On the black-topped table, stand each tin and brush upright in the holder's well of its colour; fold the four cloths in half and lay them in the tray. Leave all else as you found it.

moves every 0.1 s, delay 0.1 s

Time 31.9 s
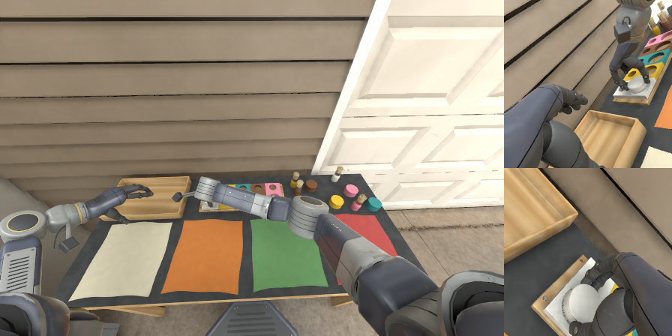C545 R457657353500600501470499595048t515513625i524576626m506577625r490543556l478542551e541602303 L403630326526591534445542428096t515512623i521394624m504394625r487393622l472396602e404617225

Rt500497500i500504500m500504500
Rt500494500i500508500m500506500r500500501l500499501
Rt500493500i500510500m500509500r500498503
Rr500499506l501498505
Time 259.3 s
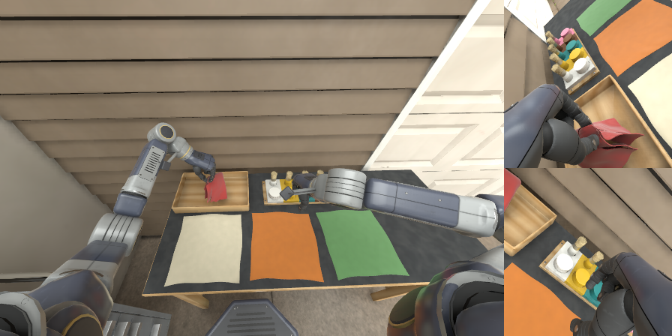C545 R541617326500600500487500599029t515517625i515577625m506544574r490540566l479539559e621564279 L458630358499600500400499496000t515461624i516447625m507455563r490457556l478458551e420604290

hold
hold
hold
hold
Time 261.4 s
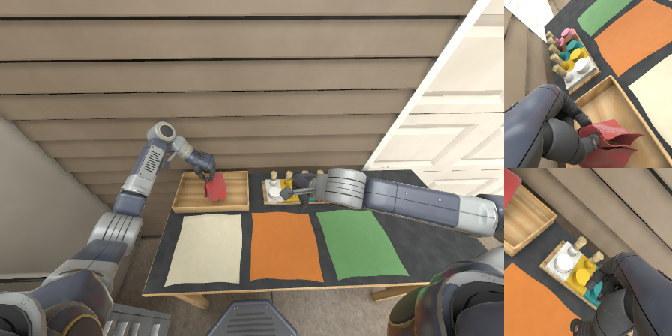C545 R541617326500600500487500599029t515517625i515577625m506544574r490540566l479539559e621564279 L458630358500600500400500496000t515461624i516447625m507455563r490457556l478458551e420603290

R507498497 L502489495494493498500
R508498497500501500500 L502487494492491497500
R510498497 L503484494491490497500
R511498496 L503483493490488497500
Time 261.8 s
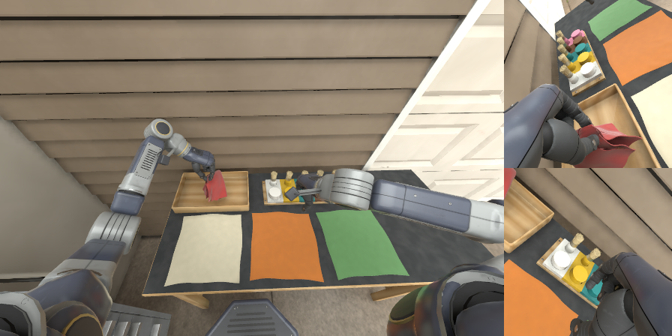C545 R544617325500600500488500599029t515517625i515577625m506544574r490540566l479539559e623564276 L460625356504599490401503484000t515461624i516447625m507455563r490457556l478458551e419603291

R512498495 L504482492490488496500
R514498495 L503482492490487496500
R515497495500501500500 L503482492489487496500
R516497495e507496479 L503482492489488496500
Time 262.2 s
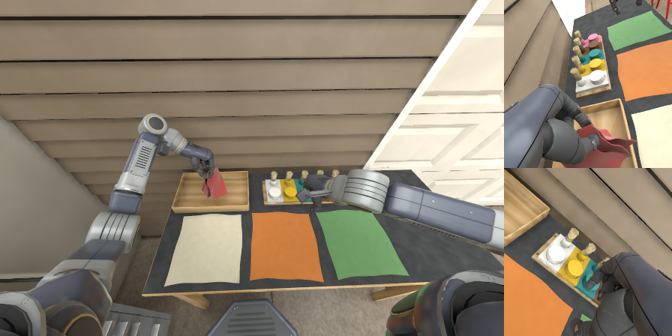C545 R550616323500600500488500599029t515517625i515577625m506544574r490540566l479539559e626563268 L461617353513596477406504465000t515461624i516447625m507455563r490457556l478458551e419602291

R517498495500501500500e507494477 L504482492490488497500
R518498494 L505482491490488497500
R519497494 L506483490489487496500
R519497494500501500500 L507484489490487495500
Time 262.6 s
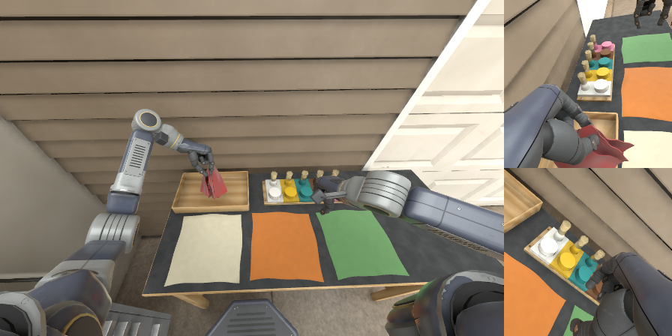C545 R558615321500600500490500599029t515517625i515577625m506544574r490540566l479539559e629562257 L464610349523591465415502448000t515461624i516447625m507455563r490457556l478458551e419603290

R519497494 L506487490491489493500
R519497494500501499500 L505490491493490490500
R519497494 L506492491494489489500
R519497494500501500500e499494475 L506493490494489488500
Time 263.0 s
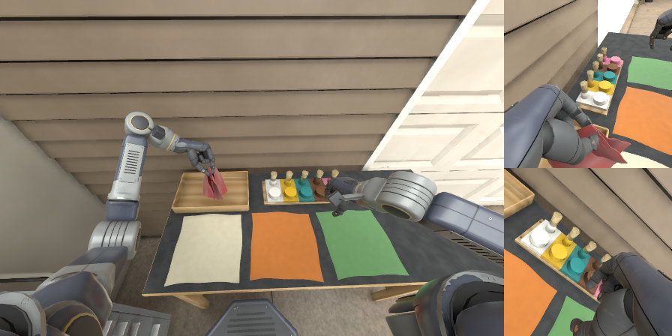C545 R566614319501600500491500600029t515517625i515577625m506544574r490540566l479539559e631561245 L467604345541582460425504434000t515461624i516447625m507455563r490457556l478458551e419606288

R519497494 L507493489494490488500
R518497494 L508493489494490488500
R519497494500501500500 L509494489494490488500
R519497494 L510494489495489488500
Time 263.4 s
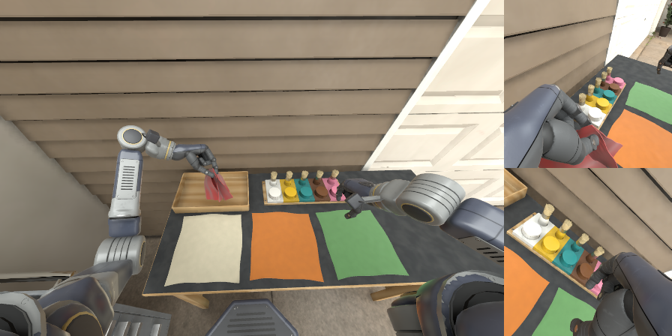C545 R574613317500600500492500600029t515517625i515577625m506544574r490540566l479539559e630559234 L472601341561569461438510422000t514461624i516447625m507455563r490457556l478458551e422614281

R519497494 L510494488495489488500
R519497494500501500500 L509494488494490488500
R519497494 L510494488494490488500
R518497495 L510495488495490488500
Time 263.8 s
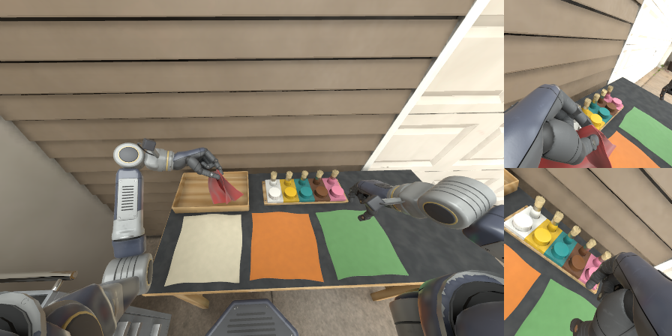C545 R583612315500600499493501600029t515517625i515577625m506544574r490540566l479539559e629559224 L477598337578553467454513412000t514461624i516447625m507455563r490457556l478458551e427623272

R514497497501500499500e495540491 L508496490496492491500
R510497496501501499500e491575499 L506496492496494493500
R509499496e486573506 L505497494497495493500
R510499496499501500500e486552507 L506497493497494493500
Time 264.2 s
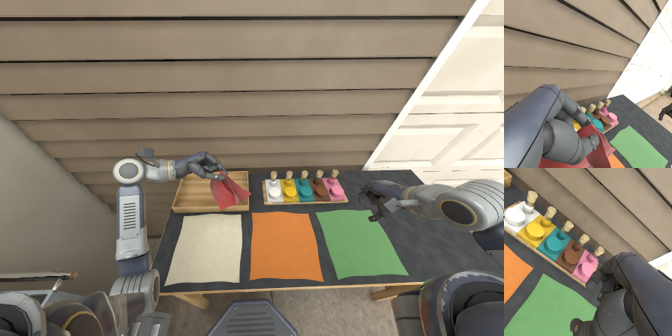C545 R589611314500600501494499600029t515517625i515577625m506544574r490540566l479539559e625575220 L481595333588540474466513407000t514461624i516447625m507455563r490457556l478458551e432628264

R511498495e487538506 L508495490496492491500
R513498495e488530505 L509494488495490489500
R513498495500501500500e489524505 L510494487494490488500
R512498496e491519505 L511495487494490488500
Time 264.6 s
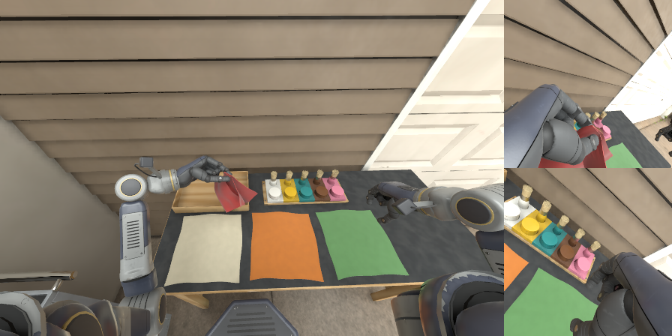C545 R595610313500600500495500600029t515517625i515577625m506544574r490540566l479539559e619594221 L485593330595526484481510402000t514461624i516447625m507455563r490457556l478458551e438633255

R510498496e493513504 L511495487495490488500
R508498497e495509503 L510495488495491489500
R507498497e496506502 L508495490495492491500
R506499497e496505503 L506496492496493492500
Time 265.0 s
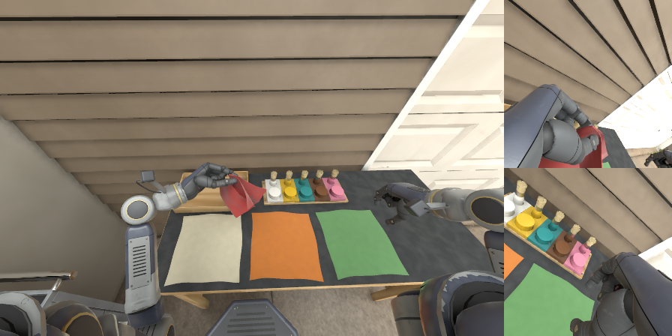C545 R599610312500600500495500600029t515517625i515577625m506544574r490540566l479539559e616601223 L490590326600508496496504400000t514461624i516447625m507455563r490457556l478458551e447636241

R504499497e498503501 L504497493498495494500
R503499498500501500500e499502501 L503498495499497496500
L501498497499498498500
hold
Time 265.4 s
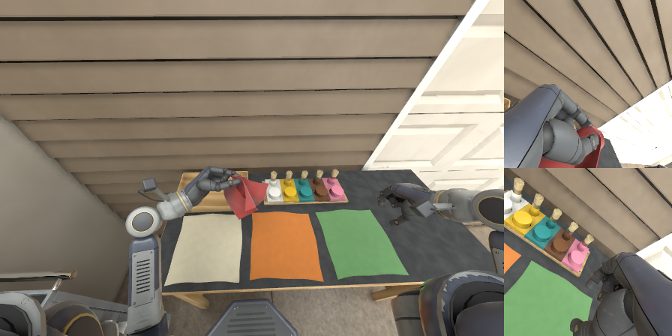C545 R601610311500600500496500600029t515517625i515577625m506544574r490540566l479539559e614603223 L492589324600500503503500400000t514461624i516447625m507455563r490457556l478458551e451636233

hold
hold
hold
L499500499
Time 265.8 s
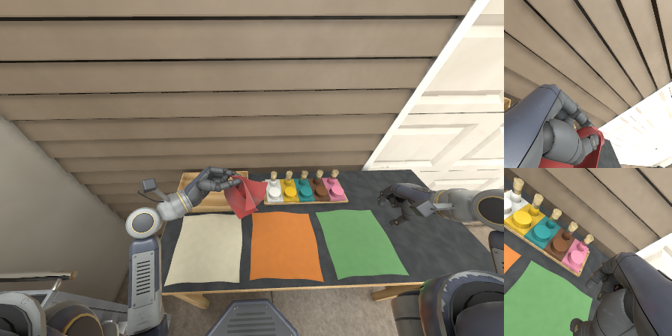C545 R601610311500600500496500600029t515517625i515577625m506544574r490540566l479539559e614603223 L492588324600500504504500400000t514461623i516447625m507455563r490457556l478458551e451636233

R498498498
hold
R498499499 L498500499
hold
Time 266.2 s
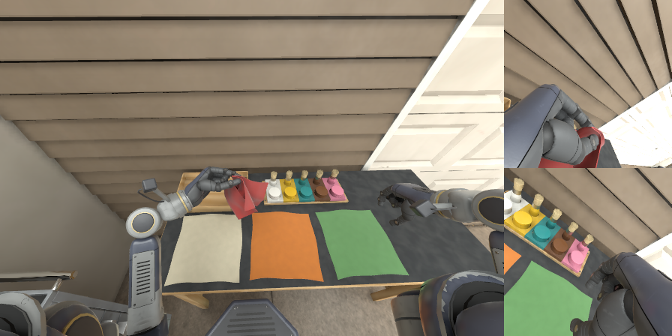C545 R601609311500600500496500600029t515517625i515577625m506544574r490540566l479539559e614603223 L492589324600500504504500400000t514461623i516447625m507455563r490457556l478458551e451636233

L499500498
hold
hold
hold
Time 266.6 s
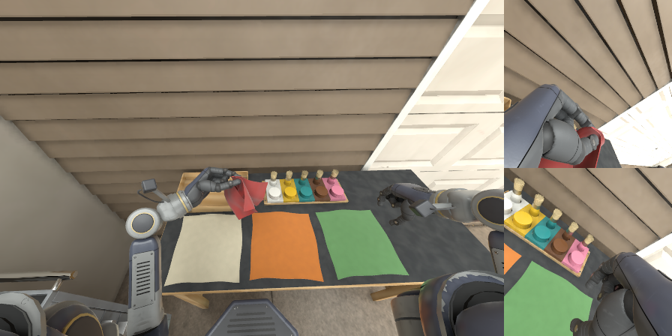C545 R601609311500600500496500600029t515517625i515577625m506544574r490540566l479539559e614603223 L492589324600500504504500400000t514461623i516447625m507455563r490457556l478458551e452636232

hold
hold
hold
hold
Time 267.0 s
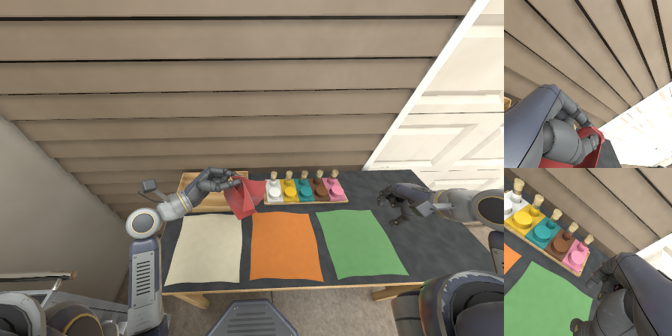C545 R601609311500600500496500600029t515517625i515577625m506544574r490540566l479539559e614603223 L492589324600500504504500400000t514461623i516447625m507455563r490457556l478458551e452636233

hold
hold
hold
hold
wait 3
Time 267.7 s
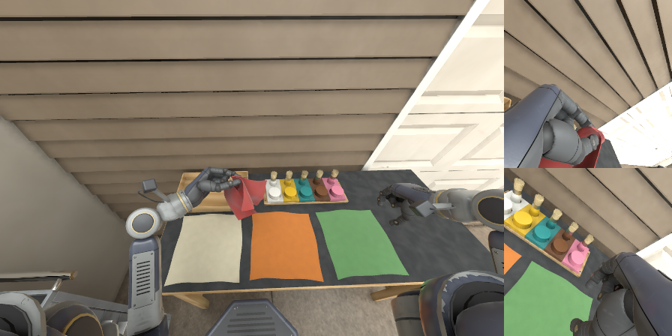C545 R601609311500600500496500600029t515517625i515577625m506544574r490540566l479539559e614603223 L492589324600500504504500400000t514461623i516447625m507455563r490457556l478458551e452636233

hold
hold
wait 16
L499498499500500497500
L499495498500500494500
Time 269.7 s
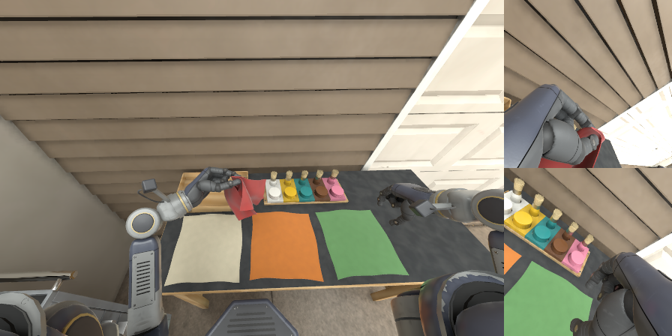C545 R601609311500600500496500600029t515517625i515577625m506544574r490540566l479539559e614603223 L492589324600500504504500400000t514461624i516447625m507455563r490457556l478458551e452636233

L499493498501500491500
L499493498501500489500
L500492497500500486500
L500490497501500484500
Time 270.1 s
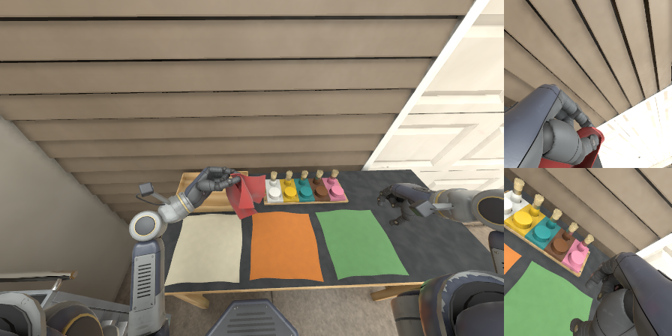C545 R601609311500600500496500600029t515517625i515577625m506544574r490540566l479539559e614603223 L492585323599485504504500400000t514461623i516447625m507455563r490457556l478458551e453635230

L500489497501500484500
L500489497501500484500
L500489497500500483500
L500489497500500483500
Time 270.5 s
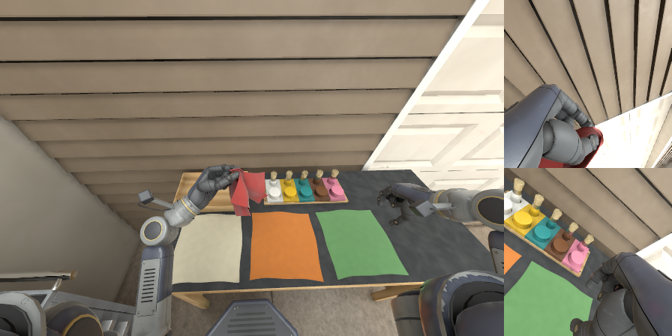C545 R601609311500600500496500600029t515517625i515577625m506544574r490540566l479539559e614603223 L492580323592462503504501400000t514461623i516447625m507455563r490457556l478458551e455634225

L500489497501500483500
L500489497501500484500
L501489497500500484500
L501489497500500485500
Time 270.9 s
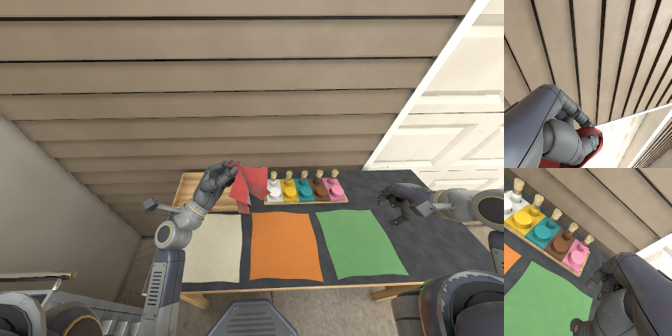C545 R601609311500600500496500600029t515517625i515577625m506544574r490540566l479539559e614603223 L492574322580440503504500400000t514461623i516447625m507455563r490457556l478458551e456634222

L500491498501500487500
L500493498501500489500
L499494498500500491500
L499496498500500493500
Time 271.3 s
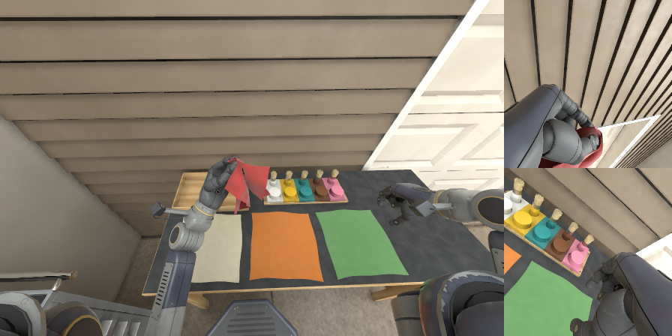C545 R601609311500600500496500600029t515517625i515577625m506544574r490540566l479539559e614603223 L493570322568427502504500400000t514461623i516447625m507455563r490457556l478458551e456633221

hold
L499499498500500499500
hold
hold
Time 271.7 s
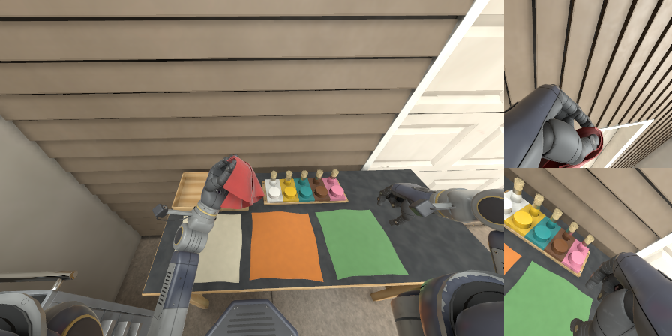C545 R601609311500600500496500600029t515517625i515577625m506544574r490540566l479539559e614603223 L492569321564423502504500400000t514461623i516447625m507455563r490457556l478458551e456633220

L499499499
hold
hold
hold
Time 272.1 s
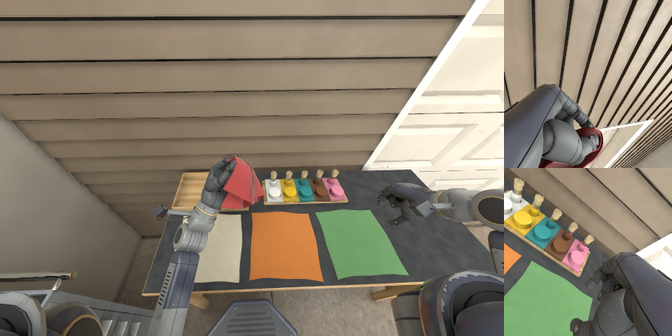C545 R601609311500600500496500600029t515517625i515577625m506544574r490540566l479539559e614603223 L493569321564424502504500400000t514461623i516447625m507455563r490457556l478458551e456633220

hold
hold
hold
hold
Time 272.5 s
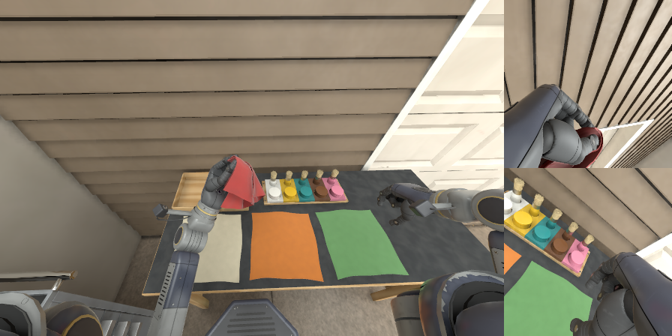C545 R601609311500600500496500600029t515517625i515577625m506544574r490540566l479539559e614603223 L493569321564424502504500400000t514461623i516447625m507455563r490457556l478458551e456633220

hold
hold
hold
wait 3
B500497500
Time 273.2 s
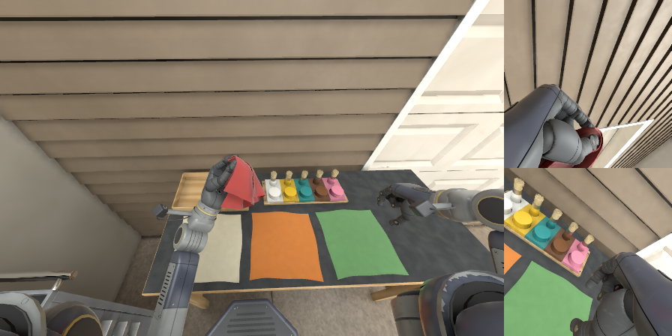C545 R601609311500600500496500600029t515517625i515577625m506544574r490540566l479539559e614603223 L493569321564424502504500400000t514461623i516447625m507455563r490457556l478458551e456633220

B499493500
B498487500
B497482500
B497476500
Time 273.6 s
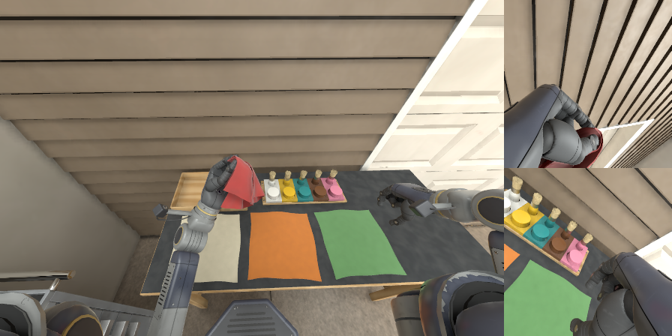C545 R601609311500600500496500600029t515517625i515577625m506544574r490540566l479539559e615603223 L493569321564423502504500400000t514461623i516447625m507455563r490457556l478458551e457633220

B496471500
B495467500
B494462500
B494458500
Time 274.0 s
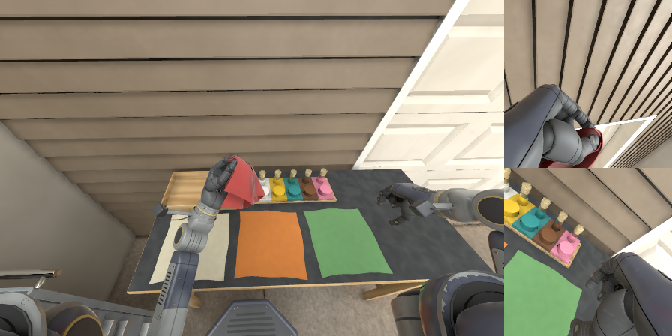C545 R601609311500600500496500600029t515517625i515577625m506544574r490540566l479539559e615603223 L493569321564423502504500400000t514461623i516447625m507455563r490457556l478458551e457633220

B494454500
B493450500
B492446501
B492444501
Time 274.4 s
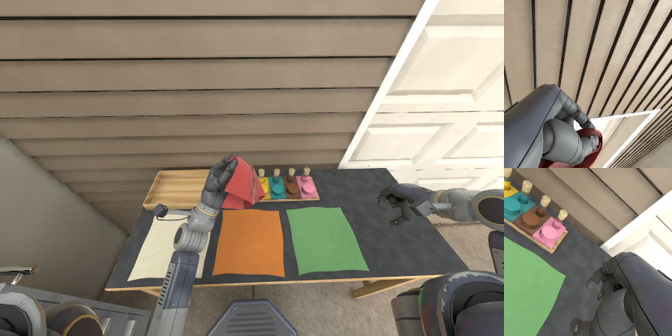C545 R601609311500600500496500600029t515517625i515577625m506544574r490540566l479539559e615603223 L493569321564423502504500400000t514461623i516447625m507455563r490457556l478458551e457633220

B492441500
B491438500
B491436500
B491435500
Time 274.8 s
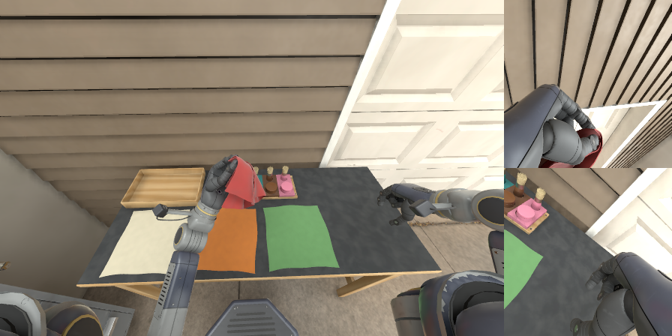C545 R601609311500600500496500600029t515517625i515577625m506544574r490540566l479539559e615603223 L493569321564423502504500400000t514461623i516447625m507455563r490457556l478458551e457633220

B491434500
B490433500
B490433500
B490433500
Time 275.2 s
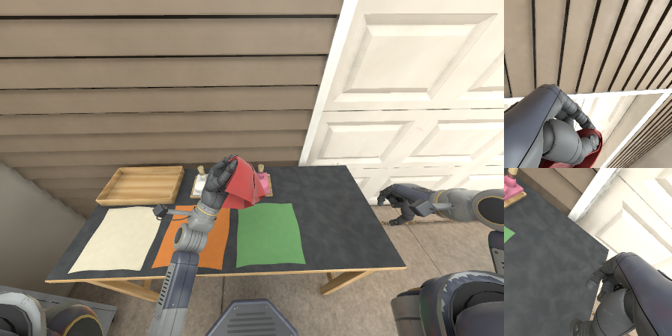C545 R601609311500600500496500600029t515517625i515577625m506544574r490540566l479539559e615603223 L493569321564424502504500400000t514461623i516447625m507455563r490457556l478458551e456633220

B491434500
B491435500
B491436501
B491438501
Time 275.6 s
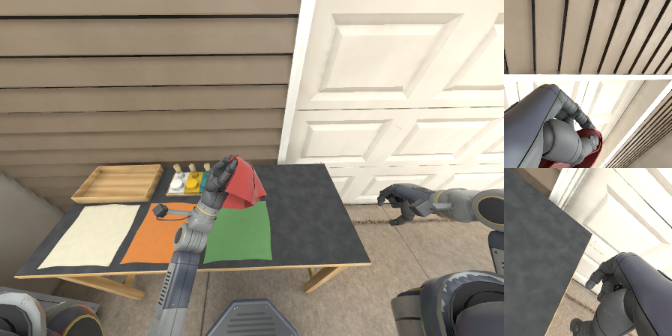C545 R601609311500600500496500600029t515517625i515577625m506544574r490540566l479539559e614603223 L492569321564424502504500400000t514461623i516447625m507455563r490457556l478458551e456633220

B492440500
B492443500
B492446500
B493450500
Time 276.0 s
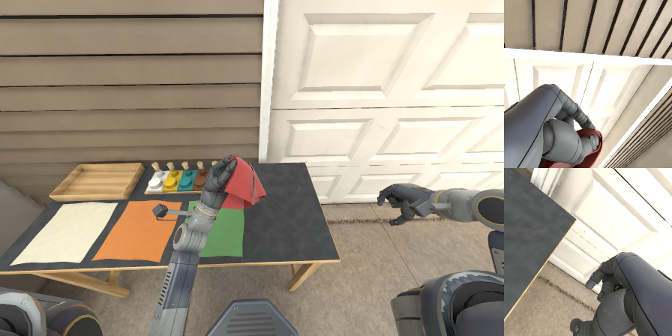C545 R600609311500600500496500600029t515517625i515577625m506544574r490540566l479539559e614603223 L492569321564424502504500400000t514461623i516447625m507455563r490457556l478458551e456633220

B493453500
B494457500
B495462500
B495466500
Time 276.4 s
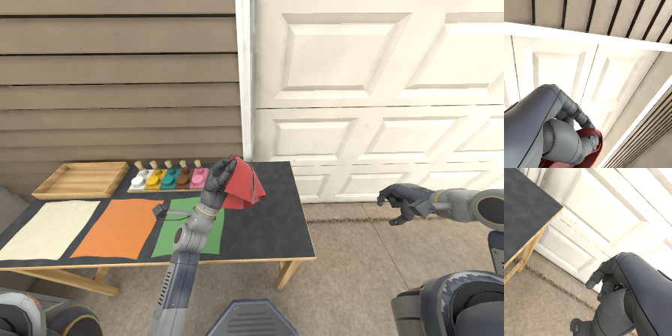C545 R600609311500600500496500600029t515517625i515577625m506544574r490540566l479539559e614603223 L492569321564424502504500400000t514461623i516447625m507455563r490457556l478458551e456633220

B495471500
B497476500
B498481500
B498486500
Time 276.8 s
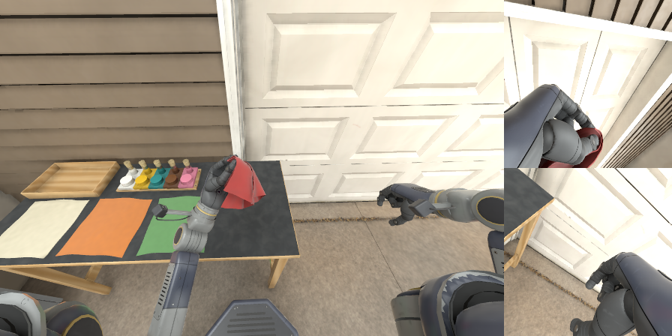C545 R600609311500600500496500600029t515517625i515577625m506544574r490540566l479539559e614603224 L492569321564424502504500400000t514461623i516447625m507455563r490457556l478458551e455633220

B498491500
hold
hold
hold
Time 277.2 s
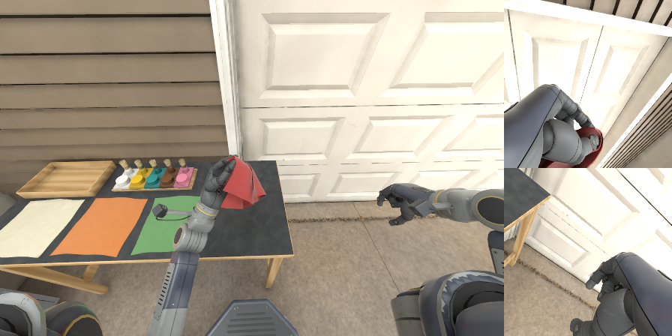C545 R600609311500600500496500600029t515517625i515577625m506544574r490540566l479539559e614603223 L492569321564424502504500400000t514461623i516447625m507455563r490457556l478458551e456633220

hold
hold
hold
hold
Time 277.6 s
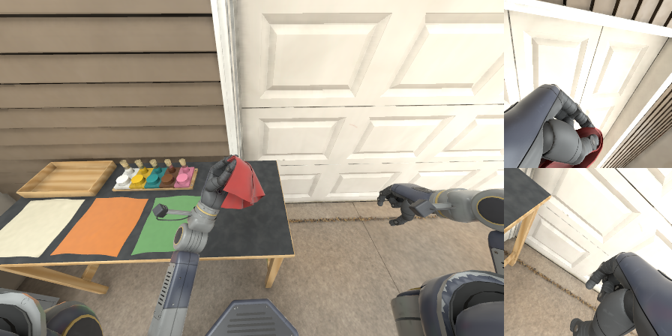C545 R601609311500600500496500600029t515517625i515577625m506544574r490540566l479539559e615603223 L493569321564424502504500400000t514461623i516447625m507455563r490457556l478458551e456633220

hold
hold
hold
hold
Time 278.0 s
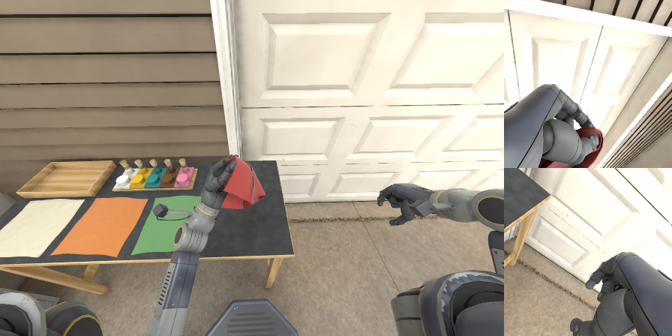C545 R601609311500600500496500600029t515517625i515577625m506544574r490540566l479539559e615603223 L493569321564424502504500400000t514461623i516447625m507455563r490457556l478458551e456633220

L500502502500500503500
L501506506500500506500
L502509510500500508500
L503511512500500510500
